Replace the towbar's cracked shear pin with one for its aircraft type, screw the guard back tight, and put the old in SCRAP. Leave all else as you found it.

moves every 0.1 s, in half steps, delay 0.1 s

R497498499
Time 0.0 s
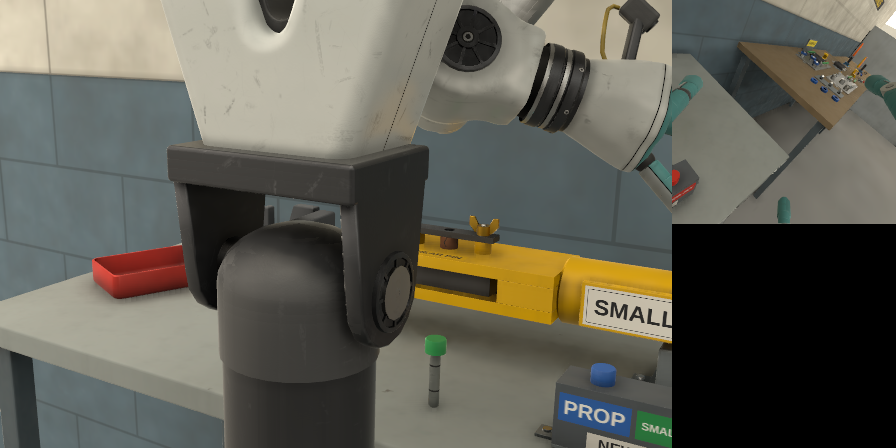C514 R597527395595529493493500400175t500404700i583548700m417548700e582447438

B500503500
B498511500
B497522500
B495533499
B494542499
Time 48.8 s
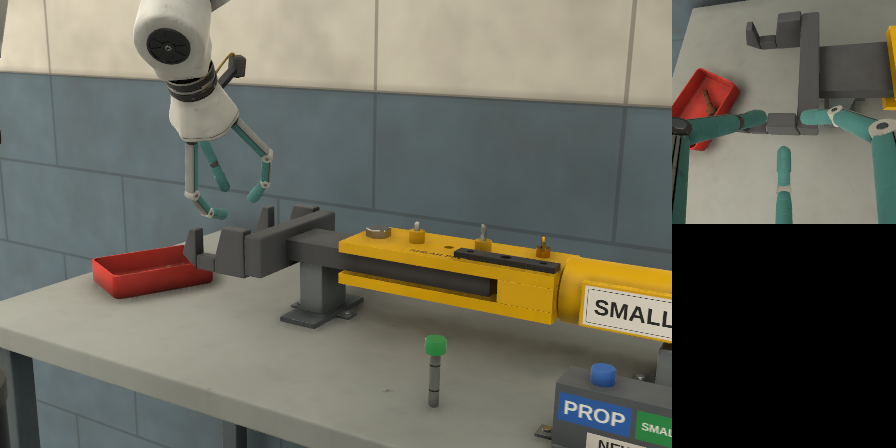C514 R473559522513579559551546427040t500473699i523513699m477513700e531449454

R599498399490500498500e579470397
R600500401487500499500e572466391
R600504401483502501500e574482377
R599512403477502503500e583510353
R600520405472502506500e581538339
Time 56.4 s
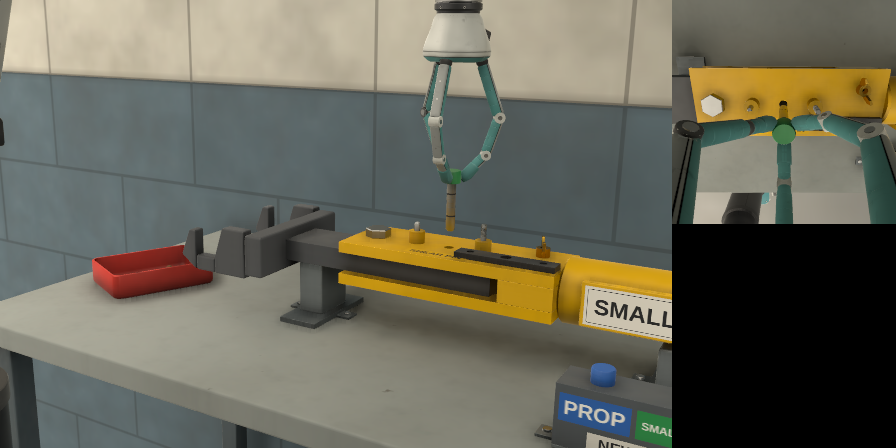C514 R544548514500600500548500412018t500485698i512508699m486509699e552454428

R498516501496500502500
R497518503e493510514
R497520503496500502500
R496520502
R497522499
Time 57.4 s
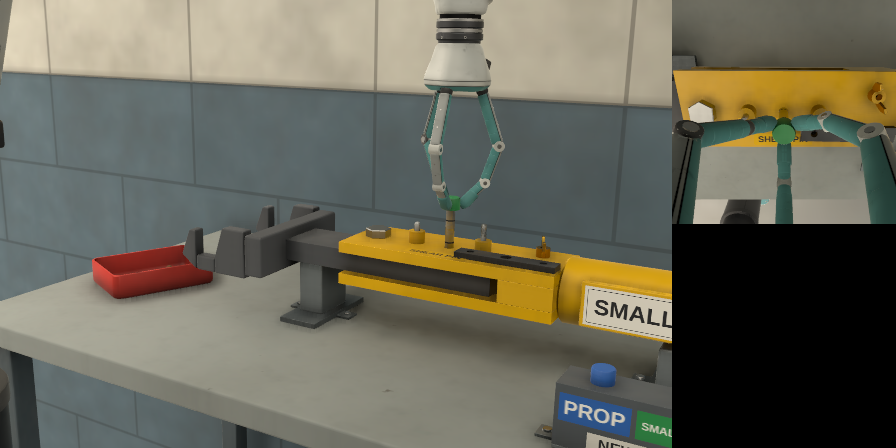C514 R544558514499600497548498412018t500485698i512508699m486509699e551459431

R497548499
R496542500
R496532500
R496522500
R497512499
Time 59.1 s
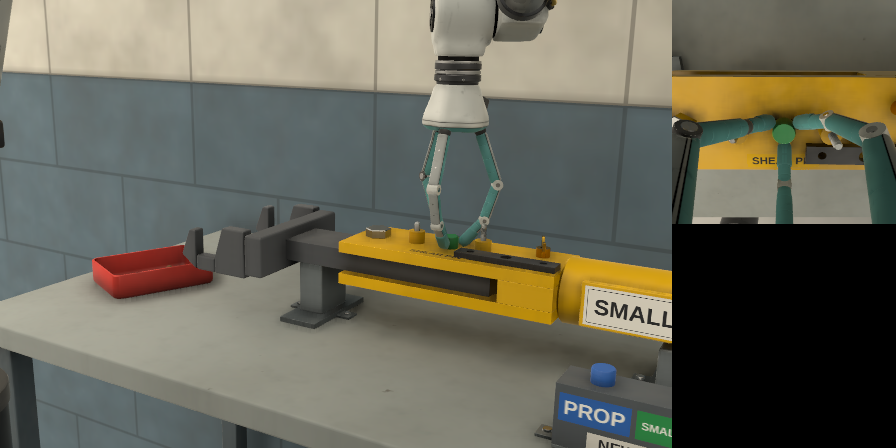C514 R544570514499600497548498412024t500483698i515509699m483510699e550465433

Rt500499500i501500500
Rt500499500i502501500m499500500
Rt500498500i503501500
Rt500498501
Rt500498501m499500500
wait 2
R497484499t500495500i504502500m496503500
R497470499
R498450496500504500500
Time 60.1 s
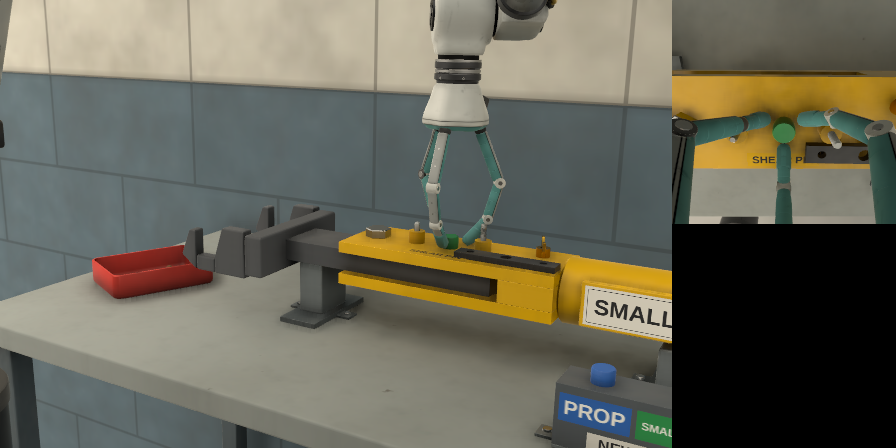C514 R544569514499600497548498412035t500476699i521512699m480512699e550465433

R499442494500508500500t500498500i502501500m498501500
R503448488499518498500t500496500i504502500m496502500
R509462481501528497500t500496500
R514478472501538497500
R518488468502544499500i501501500e515484469
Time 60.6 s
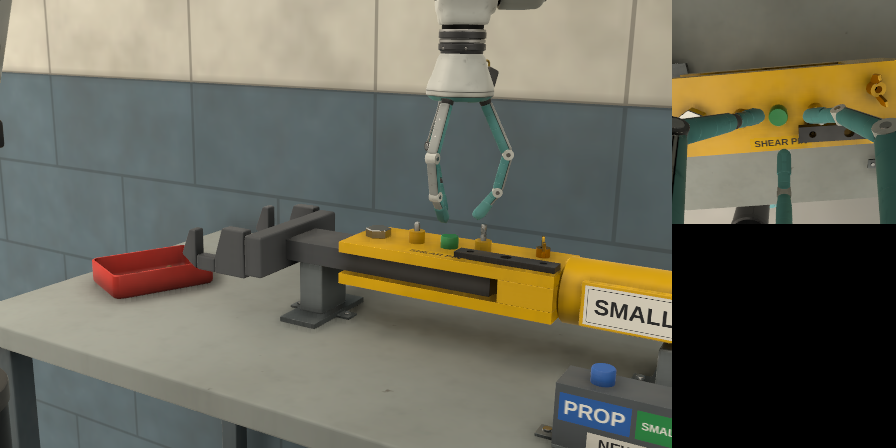C514 R545560512500600497538498408047t500470699i526515699m474515699e552460430

R518494468502548499500e515488469
R519498465500548500500
R518498468499548498500
R519500465499550498500
R519498465501550497500
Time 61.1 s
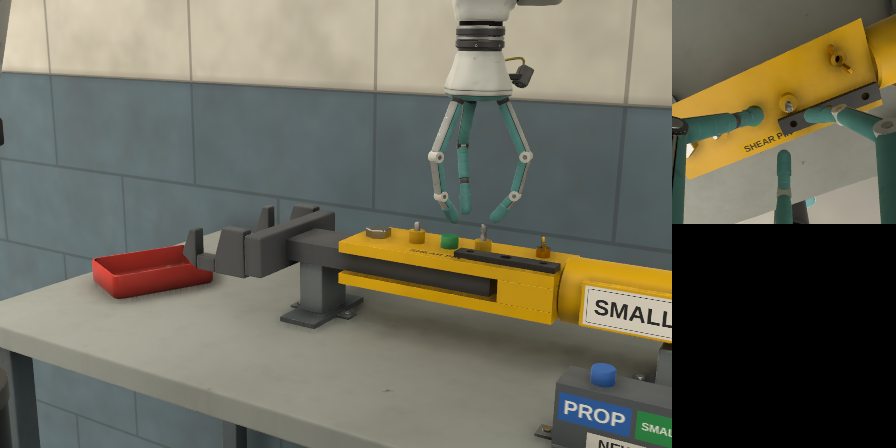C514 R550559506500600498506498400048t500470699i526515699m474515699e555457423

R519498465502550499500
R519498465502548499500
R519498465502548499500
R518498468502548499500
R518498468502548499500
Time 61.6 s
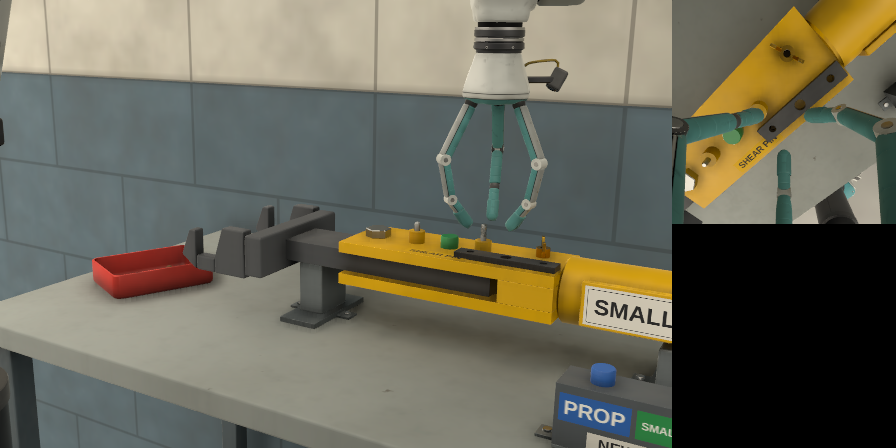C514 R555559499500600500470500404048t500470699i526515699m474515699e558456416

R514498472500542500500
R512498477500532500500
R505498487500520500500
hold
hold
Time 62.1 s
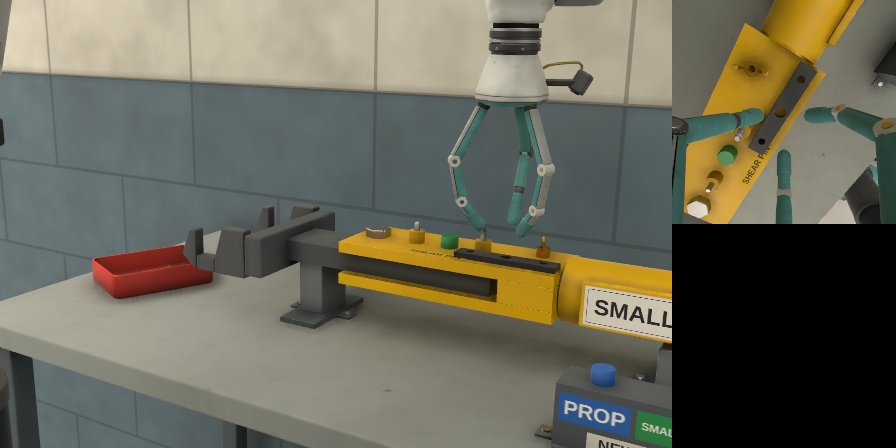C514 R558559494500600500448500415048t500470699i526515699m474515699e560456410

hold
R497496499
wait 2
R497514499t500502500i498499500m502499500
R497530499t500504499i495497499m504497499
R497548499499502498500t500502500i498499500m501499500
R499554498t500503499i496498499m503498499
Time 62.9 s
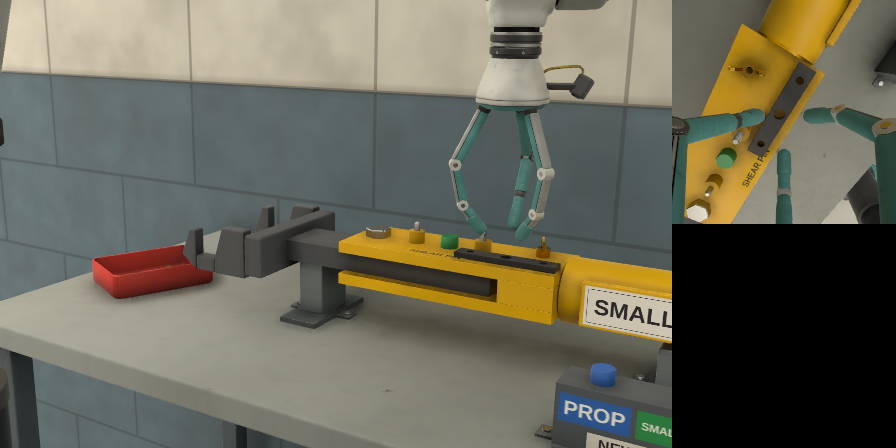C514 R558561494500600500447500415044t500472699i524514699m476514699e560457410

R497548499t500499501i501501501m499501501
R497532499
Rt500499501
R497506499i501500500
Re500498500
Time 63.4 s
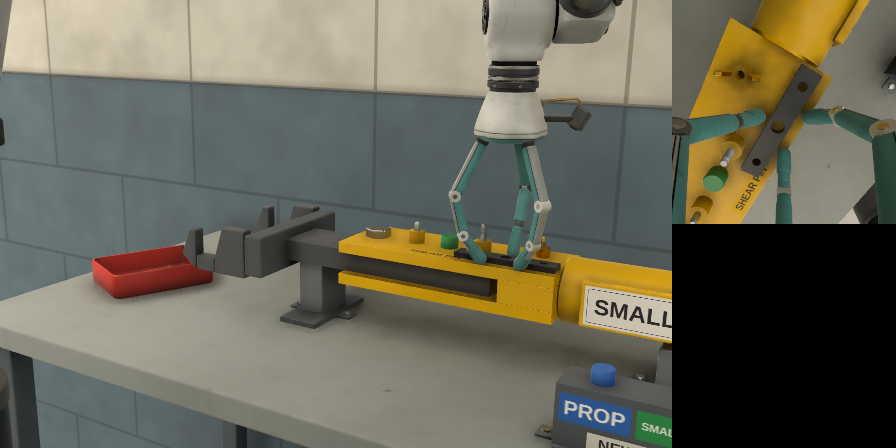C514 R558570494501600500447500415043t500472700i524514700m476514699e559461412

Rt500506500i496497500m504498500
hold
Rt500506500
Rt500506500i496497500m504498500
Rt500506500i496497500m504498500
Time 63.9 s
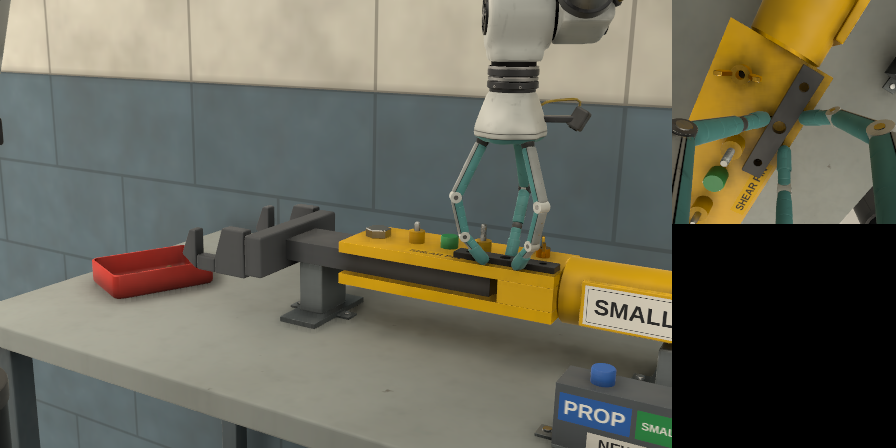C514 R558570494501600500447500415035t500477700i521512700m479512699e559461413

Rt500500499i500499500m504497500
R497502497m504497500
Rm504496500
hold
R499500498500500500500t500500501i500501500m504497500
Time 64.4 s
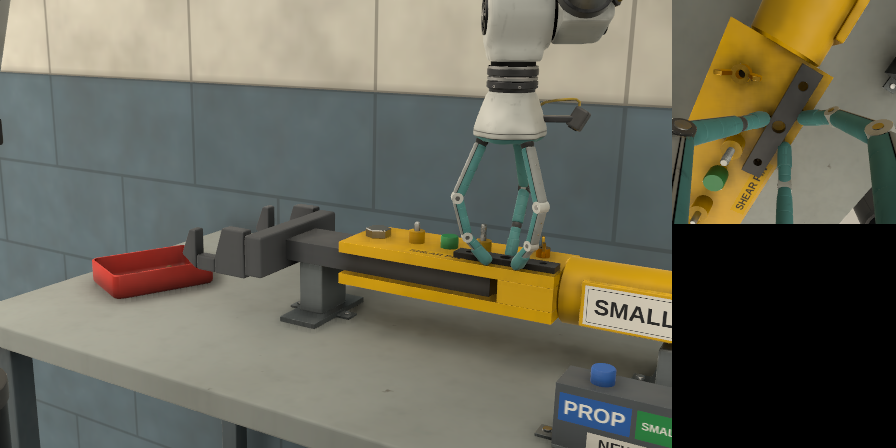C514 R558570494500600500447500415032t500477699i520511700m483511699e559461413

Rm504497500
Rm500499500
Rt500505498i494497498m504496498
Rt500509497i489494497m509494496
Rt500509497i489494497m510493496
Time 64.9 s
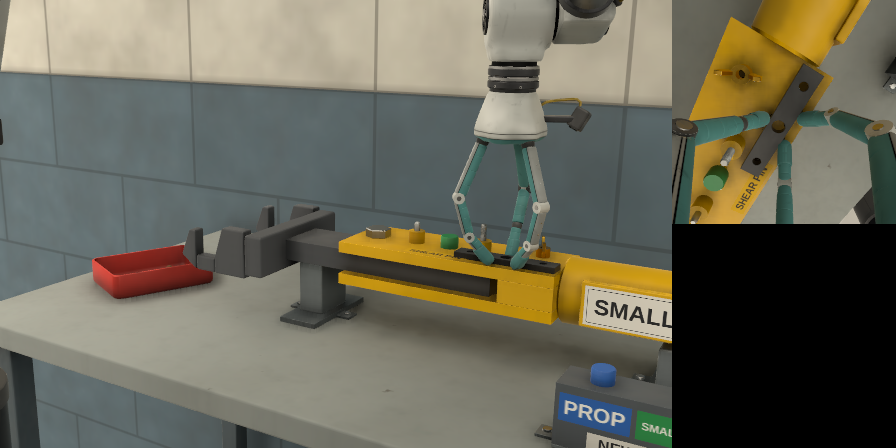C514 R558570494500600500447500415028t500477700i518511699m485510699e559461412

R497500499i494495498
Ri498495499m505492498
Rt500508498i500495499m503492498
Ri500494499
hold
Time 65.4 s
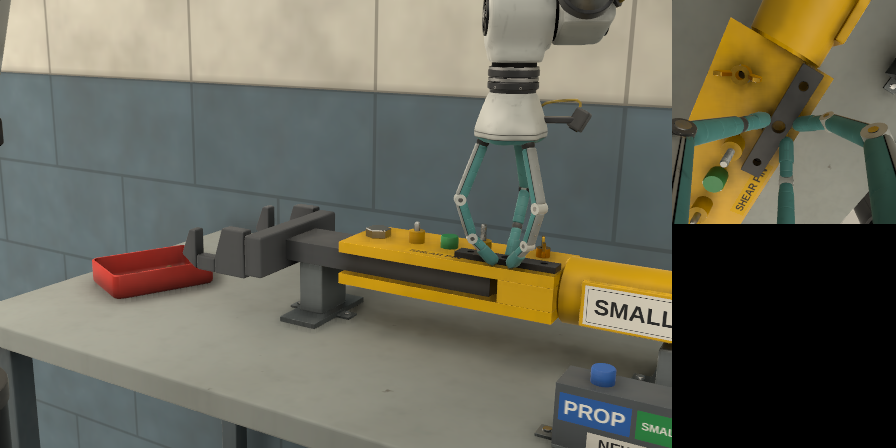C514 R558570494500600500447500415022t500478699i513509698m489509698e559461412

Rm502491499
R497496499
R497492499
R497480499
R496468500i500495500m501491498
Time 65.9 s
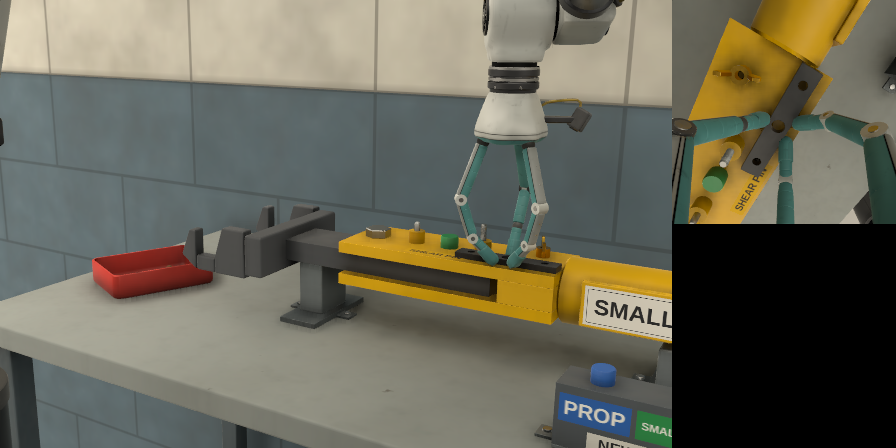C514 R558570494500600500447500415023t500477699i513509698m489508699e559461412

R496454500
R493448503i495496498m506495497
R486450513
R476456526
R460470542500498500500e486486541
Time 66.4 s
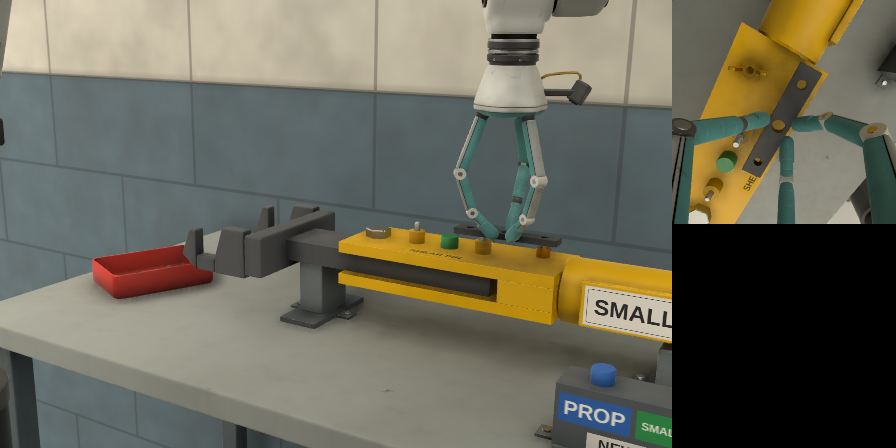C514 R557562495500600500447500415021t500477699i512509697m491509698e559457411

R447482559t500509498i498496499m503493499
R439490569500498500500
R438494572
R444496562
R457496546i498495499m503492498
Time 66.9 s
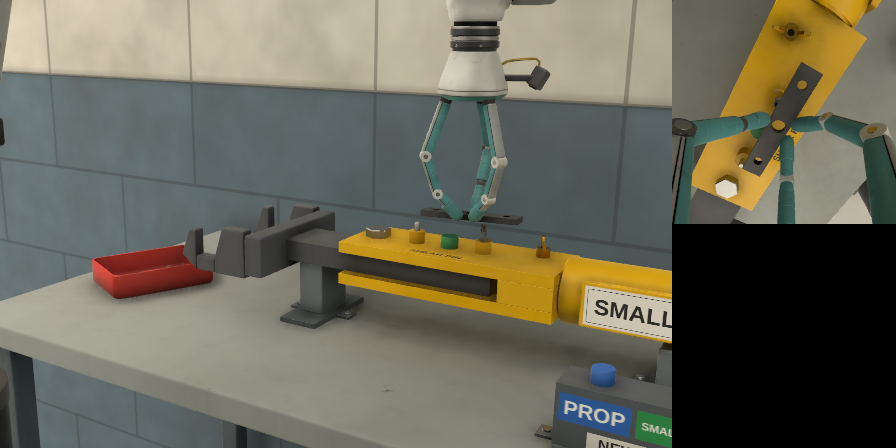C514 R547559507500600500448500415021t500477699i512509697m491509698e555455423

R473496527
hold
hold
hold
hold
R497502497503500503500
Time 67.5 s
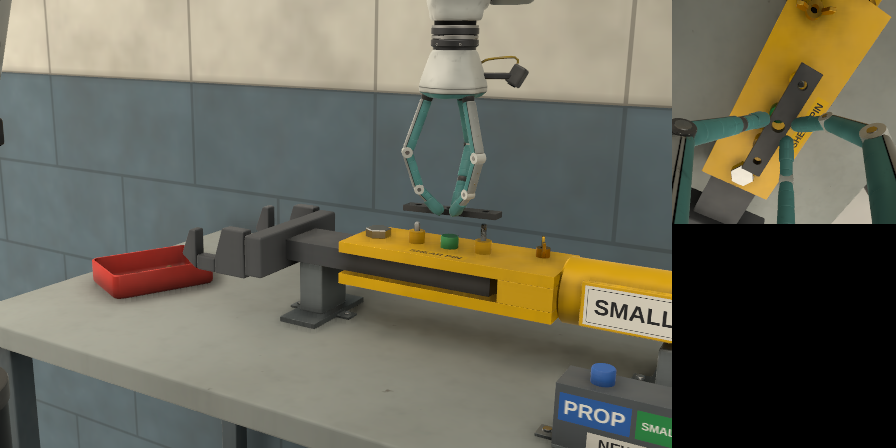C514 R543559512500600500448500415021t500477699i511509697m490509698e552456429

R497506497504500505500i499495499m502492498
R497510497
R497512499
R497510499
R499506498
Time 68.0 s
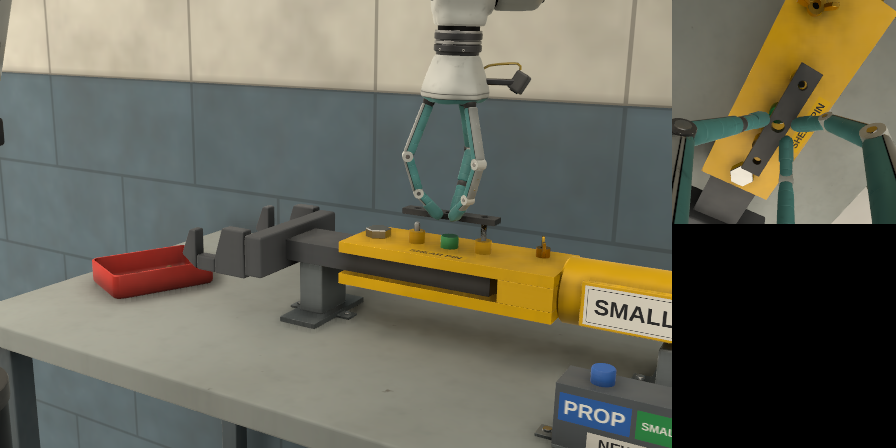C514 R543561512498600502448500415021t500477699i512508697m490508698e553458427

R500502500
R498502501
R495502502
R492502501i497496499m505495498
R492500497
